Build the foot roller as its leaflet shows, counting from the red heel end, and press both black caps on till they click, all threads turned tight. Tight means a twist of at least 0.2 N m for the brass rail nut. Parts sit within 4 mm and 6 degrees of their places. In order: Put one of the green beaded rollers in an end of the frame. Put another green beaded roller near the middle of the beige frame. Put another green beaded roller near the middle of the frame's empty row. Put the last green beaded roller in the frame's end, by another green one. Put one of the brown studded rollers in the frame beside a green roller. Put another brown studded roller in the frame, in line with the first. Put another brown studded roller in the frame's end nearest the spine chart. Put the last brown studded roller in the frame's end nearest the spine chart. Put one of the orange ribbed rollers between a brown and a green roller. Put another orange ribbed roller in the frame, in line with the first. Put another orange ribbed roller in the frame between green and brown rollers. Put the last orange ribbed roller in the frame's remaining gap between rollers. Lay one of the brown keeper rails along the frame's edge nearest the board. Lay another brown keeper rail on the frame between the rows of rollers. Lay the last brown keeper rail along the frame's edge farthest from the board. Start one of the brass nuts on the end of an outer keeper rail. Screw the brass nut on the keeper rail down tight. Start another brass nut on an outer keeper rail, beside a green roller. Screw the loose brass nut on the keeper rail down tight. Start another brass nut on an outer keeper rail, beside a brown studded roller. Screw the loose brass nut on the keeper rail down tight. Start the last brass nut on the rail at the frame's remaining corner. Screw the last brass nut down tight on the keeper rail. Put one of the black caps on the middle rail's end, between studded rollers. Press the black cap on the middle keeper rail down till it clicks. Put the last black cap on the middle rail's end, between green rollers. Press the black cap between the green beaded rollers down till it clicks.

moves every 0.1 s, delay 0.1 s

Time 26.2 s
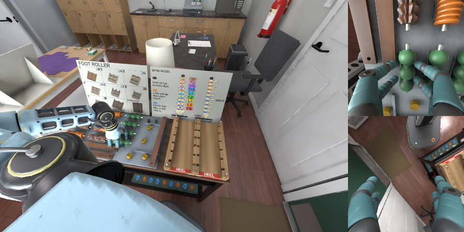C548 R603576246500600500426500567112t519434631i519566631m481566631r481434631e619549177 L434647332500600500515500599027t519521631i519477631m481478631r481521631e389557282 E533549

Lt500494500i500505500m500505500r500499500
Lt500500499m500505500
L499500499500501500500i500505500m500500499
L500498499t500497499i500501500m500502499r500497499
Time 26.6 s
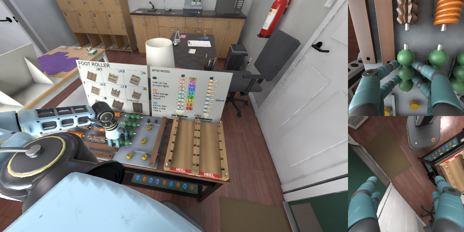C548 R603576246500600500426500567112t519434631i519566631m481566631r481434631e619549177 L434647332500600500515500599022t519520631i519481631m481481631r481521632e390557281 E533549

L500489499t500492498i500505498m500507498r500490497
L501477499500499500500t500488497i500511496m500514496r500484495e498502488
L506461499t500488496i500517493m500518493r500482493
L515452499
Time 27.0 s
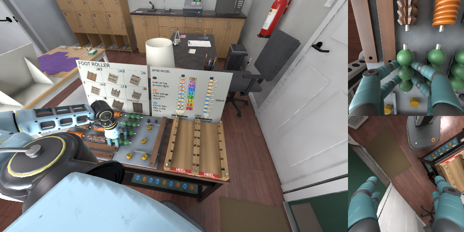C548 R603576246500600500426500567112t519434631i519566631m481566631r481434631e619549177 L435640332500600500515500599018t518516631i519481631m481482631r481518631e389557278 E533549

L533458499i500517493r500484494
L550472499
L562486498
L567494498
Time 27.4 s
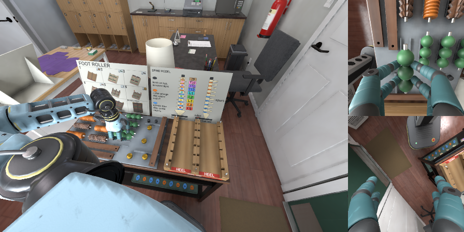C548 R603576246500600500426500567112t519434631i519566631m481566631r481434631e619549177 L446630333500600500515500599017t518516631i519482631m481482631r481518631e391557287 E533549

L568498495
L568499492
L568499487
L567499483
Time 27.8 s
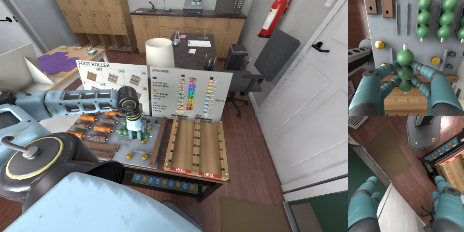C548 R603576246500600500426500567112t519434631i519566631m481566631r481434631e619549177 L469629331499600500515500599017t518516631i519482631m481482631r481518631e401558308 E533549

L566500478501501499500e551500554
L565500475e556499549
L563499472e561497544
L562499470
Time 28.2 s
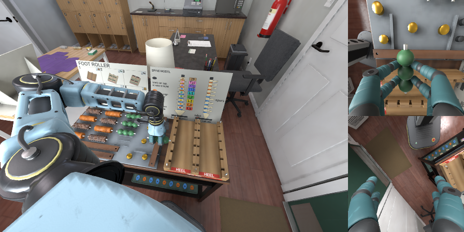C548 R603576246500600500426500567112t519434631i519566631m481566631r481434631e619549176 L492629324499600501515499599017t518516631i519482631m481482631r481518631e420558325 E533549

L562499469
L562500468
L562500468
L562499467e574503510
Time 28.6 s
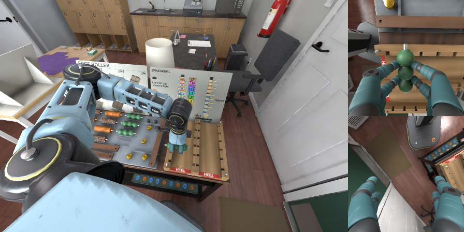C548 R603576246500600500426500567112t519434631i519566631m481566631r481434631e618549176 L515629313499600501516499599017t518516631i519482631m481482631r481518631e444559335 E533549

L561499468e572504503
L559499469e568504497
L553501472e561506492
L545503476e550506490
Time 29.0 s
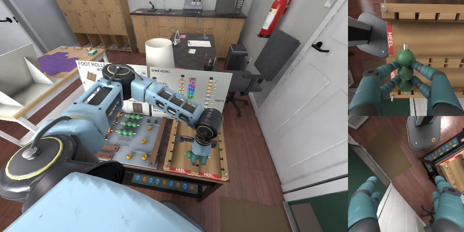C548 R603576246500600500426500567112t519434631i519566631m481566631r481434631e618549176 L533629304499600501516500599017t518516631i519482631m481482631r481518631e468561335 E533549

L530506484e532506492
L516508491e517505495
L506507497
L501505499
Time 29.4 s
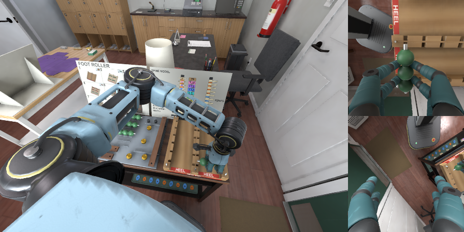C548 R603576246500600500426500567112t519434631i519566631m481566631r481434631e618549177 L543631298499600500516500599017t518516631i519482631m481482631r481518631e476562333 E533549

hold
hold
hold
hold
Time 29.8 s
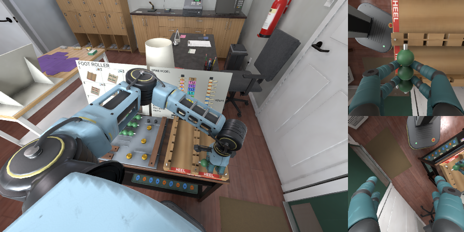C548 R603576246500600500426500567112t519434631i519566631m481566631r481434631e618549176 L543632298500600501516500599017t518516631i519482631m481482631r481518631e477563333 E533549

hold
L499499500
hold
L498499500t501491497
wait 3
L499499500
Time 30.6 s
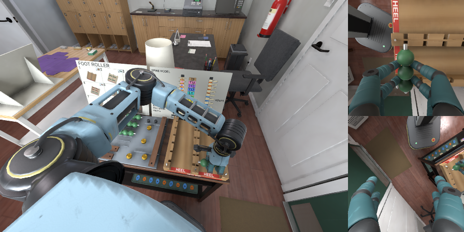C548 R603576246500600500426500567112t519434631i519566631m481566631r481434631e618549176 L543632298500600500516500599017t519516631i519482631m481482631r481518631e476563333 E533549

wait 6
L499509500500501500500
L499518499
L498523499500502500500
L498523499
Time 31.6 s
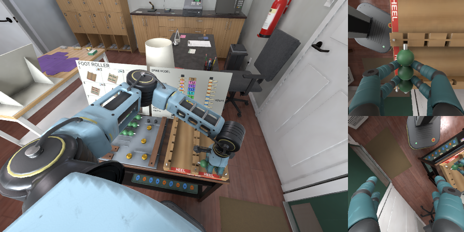C548 R603576246500600500426500567112t519434631i519566631m481566631r481434631e618549176 L543637298500600500517500599017t519516631i519482631m481482631r481518631e477565332 E533549

L498519500
L499515500
L499509500
hold
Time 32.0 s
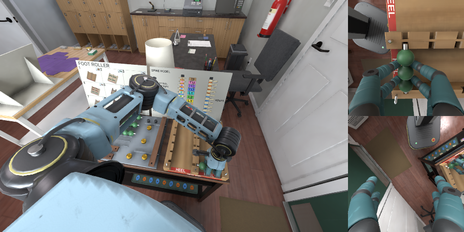C548 R603576246500600500426500567112t519434631i519566631m481566631r481434631e618549176 L543643298500600500518500598017t519516631i519482631m481482631r481518631e478568332 E533549

hold
Lt500491497i500517493
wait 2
Lt500495499i500509497m500509497r500492497
Lt501500500i500499500m500499500r500501500
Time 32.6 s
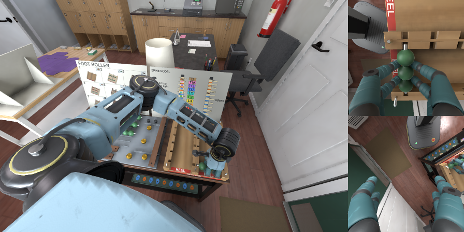C548 R603576246500600500426500567112t519434631i519566631m481566631r481434631e618549176 L543643298500600500518500598018t518516631i519482631m481482631r481518631e477568332 E533549

Lt500502500i500498500m500498500r500502500
L499498499t500504500i500496500m500496500r500504500
L499489499t500509500i500493500m500493500r500507500
L497478500t500509500i500492500m500492500r500507500
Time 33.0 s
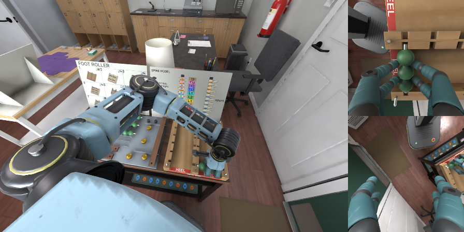C548 R603576246500600500426500567112t519434631i519566631m481566631r481434631e618549176 L543642298500600500518500598027t518521631i519478631m481478631r481522631e477567332 E533549

L491466505t500505500i500496500m500496500r500504500
L481459511
L466468519
L453482527
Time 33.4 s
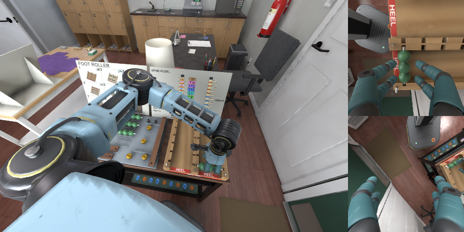C548 R603576246500600500426500567112t519434631i519566631m481566631r481434631e618549177 L538630302500600501517499598037t518526631i519473631m481473631r481526631e470562335 E533549

L444493532
L441498534e433493501
L440500534499499501500e432493495
L440500534e431493489
